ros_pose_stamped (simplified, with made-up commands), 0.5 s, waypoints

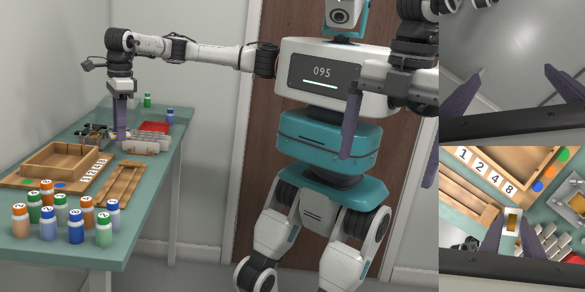R 486 -411 87, -1 1 -100, -37 -93 0, 32. L 445 294 229, 0 0 -100, 0 100 0, 128. Base. Camera 1091 481 457, -71 -61 -34, -67 73 9
right_pose: {position: {x: 0.4858, y: -0.4106, z: 0.0870}, orientation: {x: -0.982, y: 0.190, z: 0.003, w: 0.002}}
right_gripper: {position: 0.0316}
left_pose: {position: {x: 0.4454, y: 0.2937, z: 0.2292}, orientation: {x: 0.000, y: 1.000, z: 0.000, w: 0.000}}
left_gripper: {position: 0.1280}
base: {forward: 0.0000, left: 0.0000, turn_left: 0.000}

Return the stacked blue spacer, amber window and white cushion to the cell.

right_pose: {position: {x: 0.4743, y: -0.5380, z: 0.0848}, orientation: {x: -0.974, y: -0.228, z: 0.001, w: 0.000}}
right_gripper: {position: 0.0282}
left_pose: {position: {x: 0.4453, y: 0.2938, z: 0.2293}, orientation: {x: 0.000, y: 1.000, z: 0.000, w: 0.000}}
